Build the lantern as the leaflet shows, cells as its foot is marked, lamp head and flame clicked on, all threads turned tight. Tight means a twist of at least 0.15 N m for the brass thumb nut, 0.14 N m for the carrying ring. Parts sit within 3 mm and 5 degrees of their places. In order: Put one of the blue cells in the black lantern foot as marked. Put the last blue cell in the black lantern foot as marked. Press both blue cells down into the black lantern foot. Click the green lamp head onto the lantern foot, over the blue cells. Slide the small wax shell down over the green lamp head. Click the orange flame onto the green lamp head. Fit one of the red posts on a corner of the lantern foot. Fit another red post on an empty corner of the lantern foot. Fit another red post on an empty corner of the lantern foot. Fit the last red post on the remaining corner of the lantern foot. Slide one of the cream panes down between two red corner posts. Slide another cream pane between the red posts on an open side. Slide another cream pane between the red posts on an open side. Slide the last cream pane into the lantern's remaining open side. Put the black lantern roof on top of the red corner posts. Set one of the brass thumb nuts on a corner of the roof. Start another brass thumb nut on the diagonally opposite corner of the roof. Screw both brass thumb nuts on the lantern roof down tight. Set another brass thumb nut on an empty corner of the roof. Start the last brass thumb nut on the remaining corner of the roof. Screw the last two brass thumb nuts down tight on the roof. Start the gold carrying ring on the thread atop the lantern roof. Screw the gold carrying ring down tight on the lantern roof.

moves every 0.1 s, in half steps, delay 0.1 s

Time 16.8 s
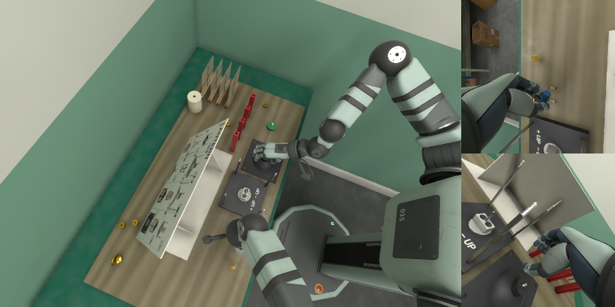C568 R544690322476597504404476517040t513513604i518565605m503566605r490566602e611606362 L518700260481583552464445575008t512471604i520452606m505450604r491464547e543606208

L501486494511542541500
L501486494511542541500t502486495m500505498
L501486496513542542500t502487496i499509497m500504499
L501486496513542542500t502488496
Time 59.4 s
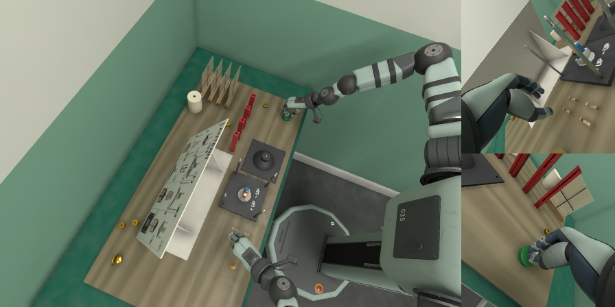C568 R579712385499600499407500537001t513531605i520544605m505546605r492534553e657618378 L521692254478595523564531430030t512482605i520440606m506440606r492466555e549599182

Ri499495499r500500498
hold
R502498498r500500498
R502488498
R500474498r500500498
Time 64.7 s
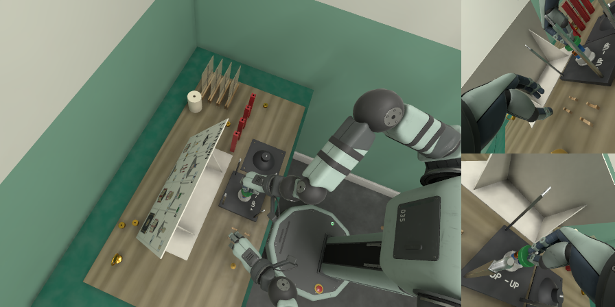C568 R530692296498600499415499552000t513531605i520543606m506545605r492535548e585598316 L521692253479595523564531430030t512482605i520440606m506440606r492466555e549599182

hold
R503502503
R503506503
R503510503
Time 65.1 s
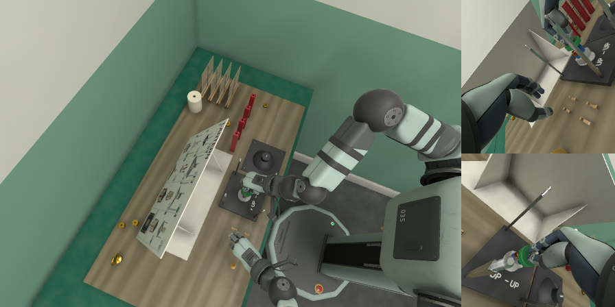C568 R530692296498600499415499552000t513531605i520543606m505545605r492535548e585598316 L521692253478595523564531430030t512482605i520440606m506440606r492466555e549599182

R502514502
R502518502
R503520503
R503524503t500508497i499496498
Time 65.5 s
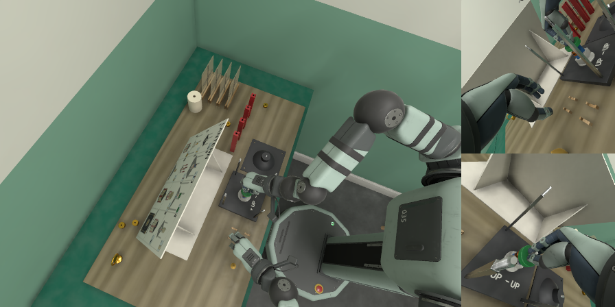C568 R529693296497600499415498552000t513531605i520543606m505544604r492535548e585599316 L521692253478595523564531430030t512482605i520440606m506440606r492466555e549599182

R503522505
R503520505
R505516503
hold
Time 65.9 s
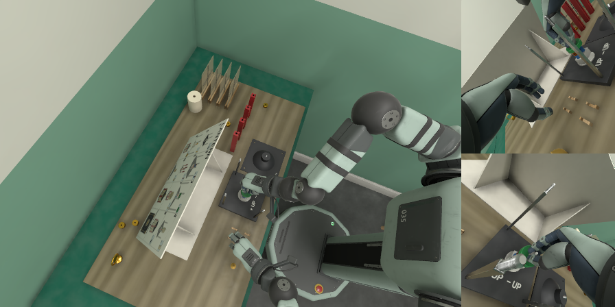C568 R529694296497600499415498552000t513530605i520543605m505543604r492535548e585599316 L521692253478595523564532430030t512482605i520440606m506440606r492466555e549599182

hold
R503506505
R503498505500500500500
R503496505
R503494505
hold
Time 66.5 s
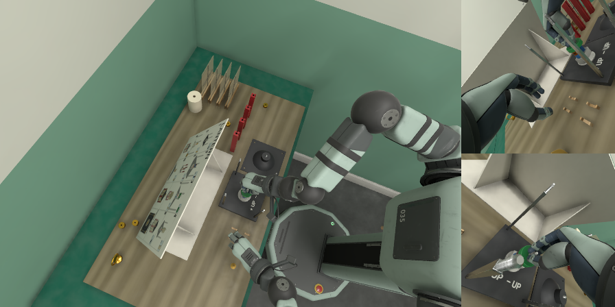C568 R529694296497600498415499552000t513531604i520543605m505544604r492535548e585599316 L521693253479595523564531430030t512482605i520440606m506440606r492466555e549599182

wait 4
R503496503t500504499i499498499m500499499
R503498503t500499500i500499500m500499500
Ri500501500m500501500
Rt500499500
Rt500499500i500501500m500501500
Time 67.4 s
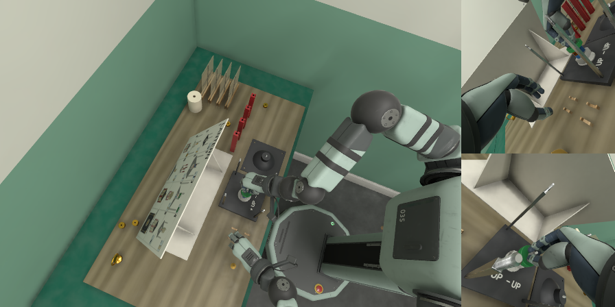C568 R529694296497600499415498552002t513530605i521545606m505545605r492535548e585599316 L521692253479595523564531430030t512482605i520440606m506440606r492466555e549599182

R504494501t500499500i500501500m500502500
R504484501t500495500i500505499m500505500e503498507
R504470501t500492500i500512499m500509500r500499503
R502452500t500490500i499517498m500511501r500499505
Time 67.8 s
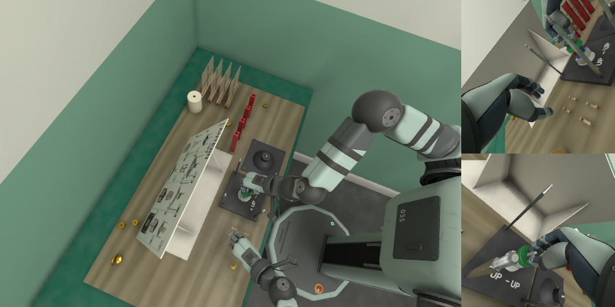C568 R530692296497600499415498552008t513527605i521548605m505548605r492535548e586597317 L521692253479595523564531430030t512482605i520440606m506440606r492466555e549599182

R502432498t500494500i499510500m500509501
R504410499i499503501r500500504
R506398501r500500503
R506404501i500498500
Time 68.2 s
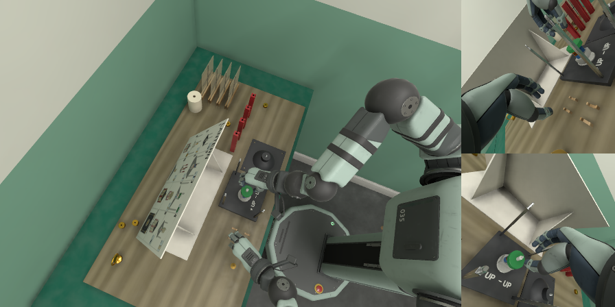C568 R530676296497600499415498552027t513520605i520560605m505558606r492534554e592586318 L521692253479595523564531430030t512482605i520440606m506440606r492466555e549599182

R506418499
R504440499
R502458500
R502478500
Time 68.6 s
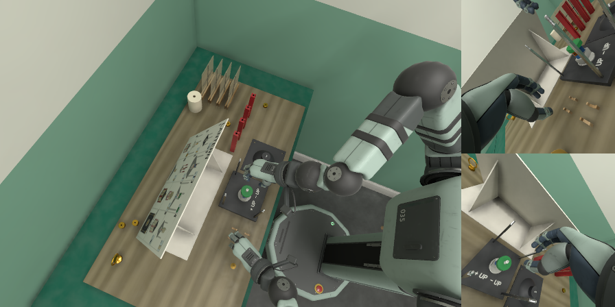C568 R530661296497600498415498552026t513519605i520558605m505558606r492534555e597579319 L521692253479595523564531430030t512482605i520440606m506440606r492466555e549599182

hold
hold
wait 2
B501499501
B505494511
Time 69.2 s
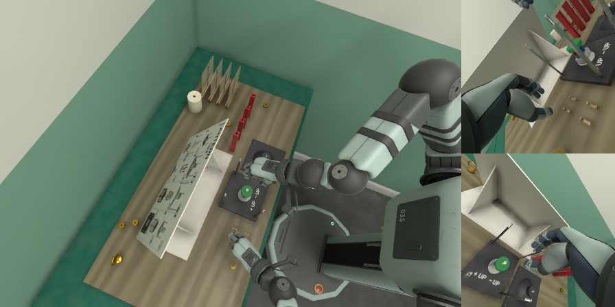C568 R530659296497600498415498552026t513519605i520558605m505558606r492534555e598578319 L521692253479595523564531430030t512482605i520440606m506440606r492466555e549599182

B514485528
B524475546
B531468557
B532466560
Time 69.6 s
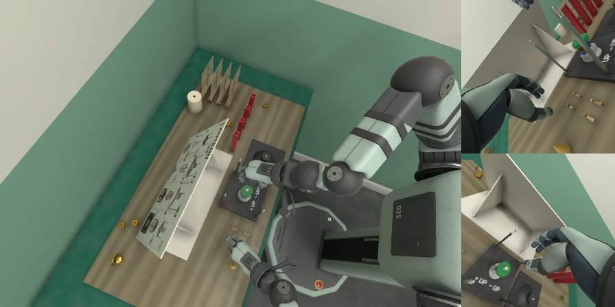C568 R523659293497600498410498544026t513519605i520558605m505558606r492534555e585579324 L518692250476595521570532436030t512482605i520440606m506440606r492466555e552599182

B529469555
B522477542
B512488523
hold
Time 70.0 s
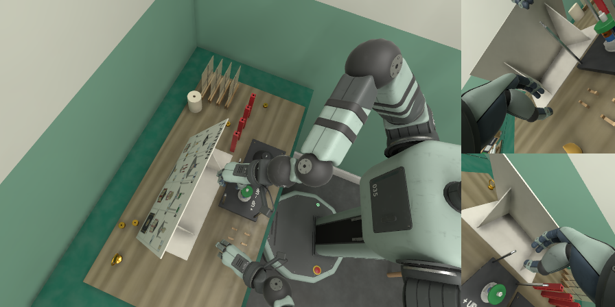C568 R510660291498600497405499531026t513519605i520558605m505558606r492534555e571578328 L511693247474595517579531447030t512482605i520440606m506440606r492466555e556599183

hold
hold
hold
hold
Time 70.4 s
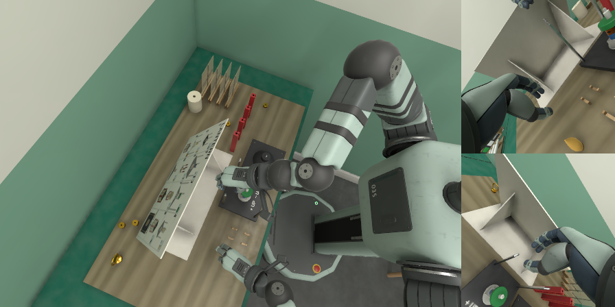C568 R511659289497600498405498531026t513519605i520558605m505558606r492534555e571578327 L512692245473595517579532447030t512482605i520440606m506440606r492466555e556599183

hold
hold
hold
hold
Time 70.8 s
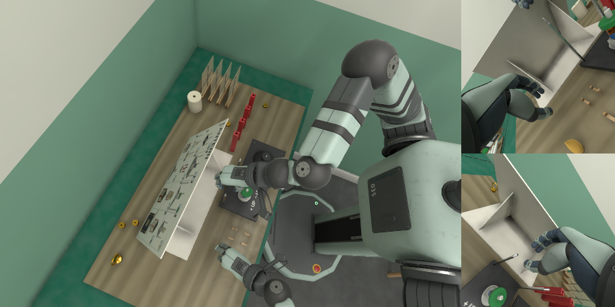C568 R511660290497600498405498531026t513519605i520558605m505558606r492534555e571578327 L512693246474595517579531447030t512482605i520440606m506440606r492466555e556599183

hold
R502482502t500499500i500502500m500502500
R502460502t500495500i500506500m500506500
R503436503t500492500i500509500m500509500
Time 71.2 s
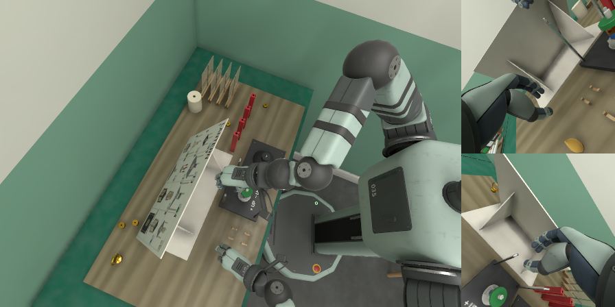C568 R511657289497600498405498531028t513519605i520559605m505559606r492534555e572577328 L512692246474595517579531447030t512482605i520440606m506440606r492466555e556599183

R503422505t500489500i500511500m500510500
R498410520t500488500i500511500m500511500
R488410544t500488500i500511500m500511500
R478444579500502500500t500488500i500511500m500512500
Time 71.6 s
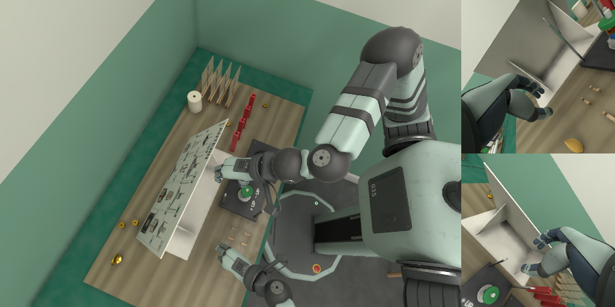C568 R510641292497600498405498531052t513507605i520572605m505572606r492534555e579570331 L512692246474595517579531447030t512482605i520440606m506440606r492466555e556599183

R469484604t500489500i500510500m500511500
R464508617500502498500
R464512617e495524569
R466512615502502500500m500501499e496526565
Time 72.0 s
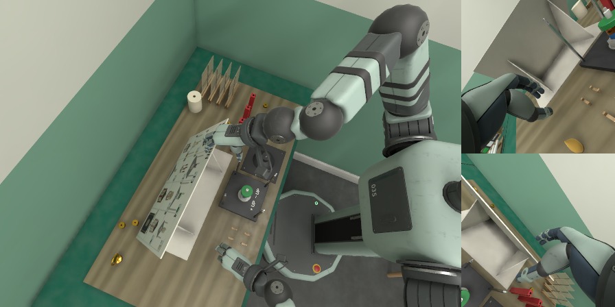C568 R503637313498600498405499532077t513494605i520584605m505584606r492534555e580572345 L512692246474595517579531447030t512482605i520440606m506440606r492466555e556599183

R468514616502504500500
R466518613
R467524611500502500500
R467538610
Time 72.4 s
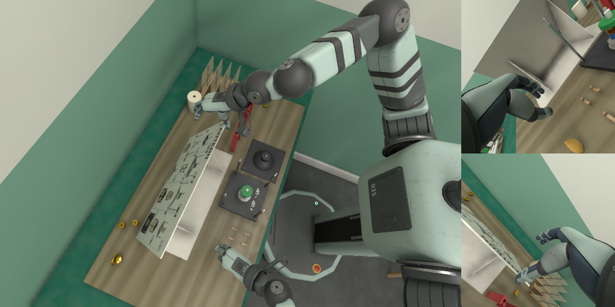C568 R496641336499600498406499533077t513494605i520584605m505584605r492534555e580577356 L512692246474595517579531447030t512482605i520440606m506440606r492466555e556599183

R468548608502502500500
R469556602502502500500
R470558600
R470558600500502500500
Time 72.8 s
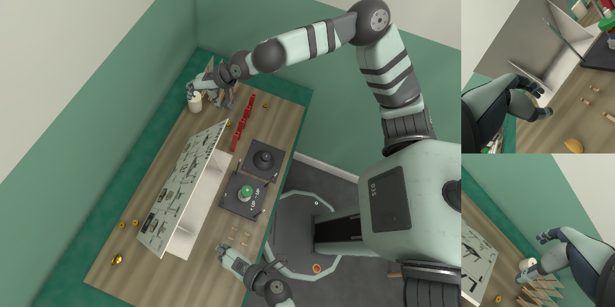C568 R489652359499600499406500535077t513494605i520584605m505584605r492534555e577586364 L512692246474595517579531447030t512482605i520440606m506440606r492466555e556599183

R470558600
R470558600502502500500
R470560598502504500500
R475570587
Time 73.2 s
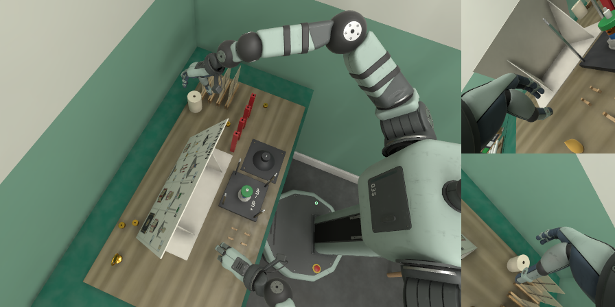C568 R482664380500600499407500536077t513494605i520584605m505584605r492534555e572598366 L512692246474595517579531447030t512482605i520440606m506440606r492466555e556599183

R480582571
R488588543
R497586516
R502574500
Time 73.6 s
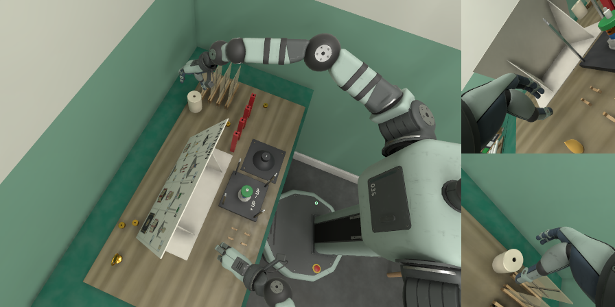C568 R478682393500600500407500537077t513494605i520584605m505584605r492534555e566613366 L512692246474595517579531447030t512482605i520440606m506440606r492466555e556599183

R505556497
R504534499
R502518498
R502506498
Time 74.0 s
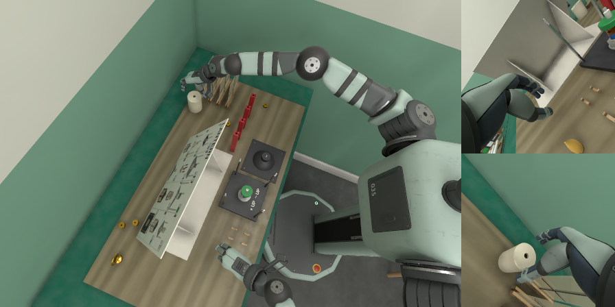C568 R478692393500600500407500537077t513494605i520584605m505584605r492534555e565619366 L512692246474595517579531447030t512482605i520440606m506440606r492466555e556599183

hold
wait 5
R505498497
hold
R505498497
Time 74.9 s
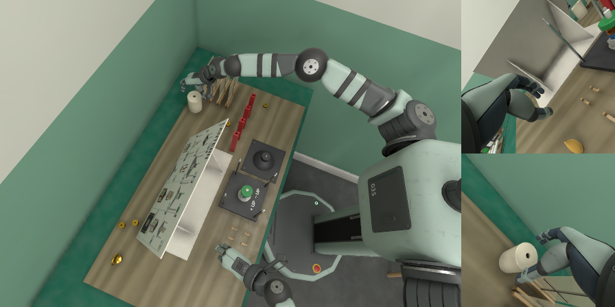C568 R478693393500600500407500537077t513494605i520584605m505584605r492534555e565619366 L512692246474595517579531447030t512482605i520440606m506440606r492466555e556599183

hold
hold
R504510501t500501500i500498500m500498500
R504522501500502500500t500504500i500495500m500494500
R504528499t500504500
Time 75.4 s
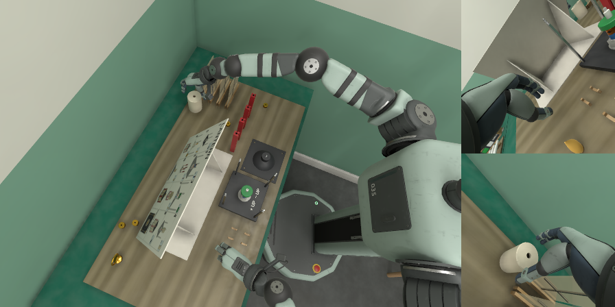C568 R478695393500600500407500537075t513495605i520583605m505583605r492534555e565621366 L512692246474595517579531447030t512482605i520440606m506440606r492466555e556599183

R502526498t500504500i500495500m500494501
R502520498t500503500i500495500m500495500
R502514498t500503500i500495500m500495500
R504506499t500503500i500495500m500495500
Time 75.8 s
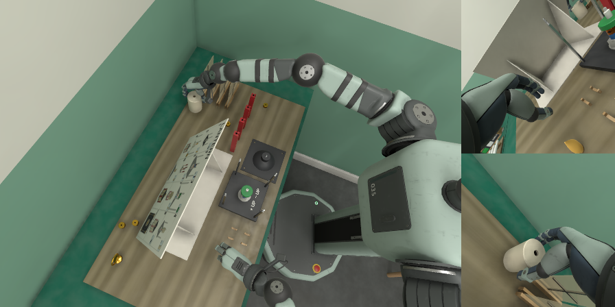C568 R478700393500600500407500538063t513500605i520576605m505576605r492534555e564624365 L512692246474595517579531447030t512482605i520440606m506440606r492466555e556599183

Rt500503500i500495500m500495500
Rt500503500i500495500m500495500
Rt500503500i500495500m500495500
Rt500498500i500495500m500495500
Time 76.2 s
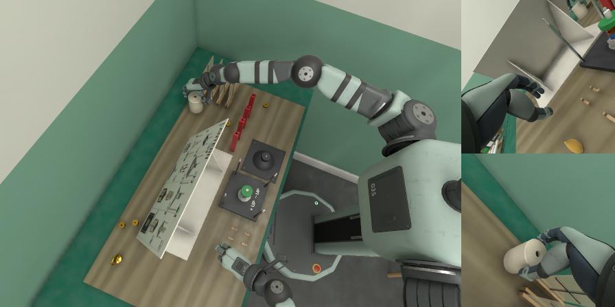C568 R478701393500600500407500538055t513503605i520570605m505571605r492534555e564625365 L512692246474595517579531447030t512482605i520440606m506440606r492466555e556599183

Rt500502500i500499500m500499500
Rt500508500i499498500m500499499r500500499
Rt500514500i499497500m500498499r500500497
Rm500496499
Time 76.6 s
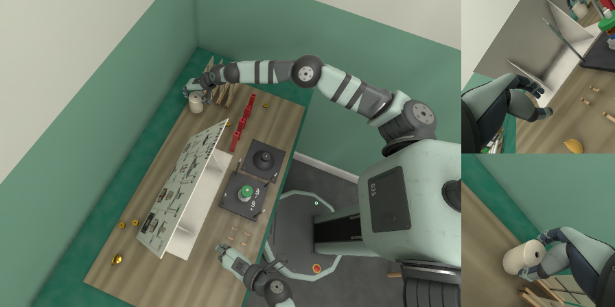C568 R478701393500600500407500538053t513503605i520569605m505570605r492534555e564625365 L512692246474595517579531447030t512482605i520440606m506440606r492466555e556599183

Ri500494499m500494499
R502496498i500493499m500493499r500500498
R502484498r500500498
R504470499t501511500r500500498
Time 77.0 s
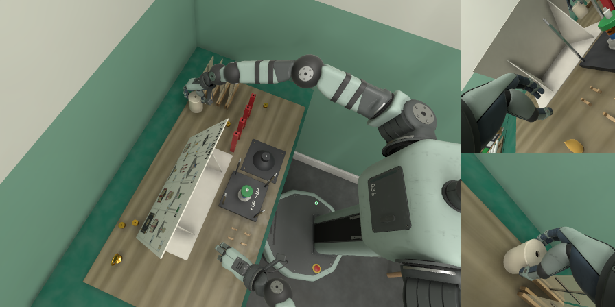C568 R478700393500600500407500538052t512504605i520569605m505569605r492534552e564624365 L512692246474595517579531447030t512482605i520440606m506440606r492466555e556599183

R504448499
R504428499t501512500r500500498
R502406498e508452502
R507392495e512444503
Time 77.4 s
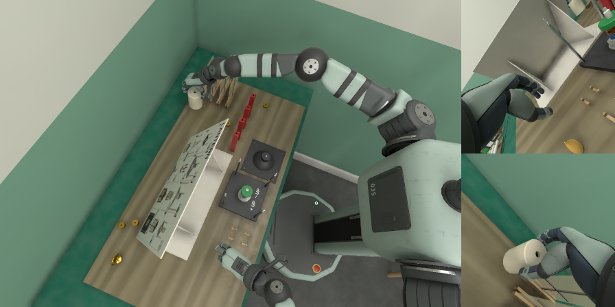C568 R478689393500600500408500538052t513504605i520569605m505569605r492534549e566615366 L512692246474595517579531447030t512482605i520440606m506440606r492466555e556599183

R525390479500494500500r500501498
R546398461500488500500
R568428442500484498500
R584456427500480498500
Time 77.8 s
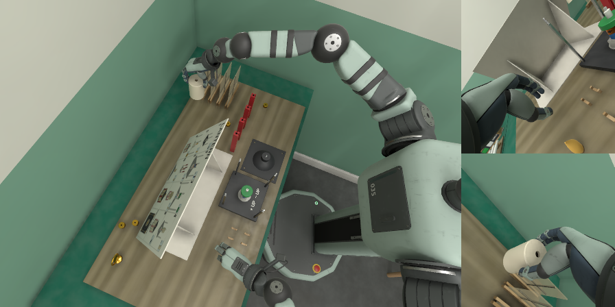C568 R484668387499600500406499533052t513504605i520569605m505569605r492535547e577597372 L512692246474595517579531447030t512482605i520440606m506440606r492466555e556599183

R592474418500476500500
R593478416498476500500
R593478414498476498500e565476531
R593476412500476498500
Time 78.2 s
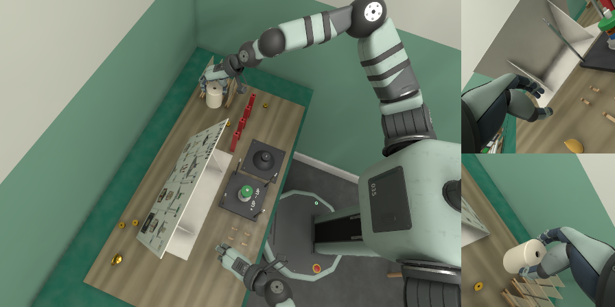C568 R502662370499600500401499517052t513504605i520569605m505569605r492535547e592588380 L512692246474595517579531447030t512482605i520440606m506440606r492466555e556599183

R595476413500474500500
R595476413498474500500
R595476413498476498500
R589476411500476498500
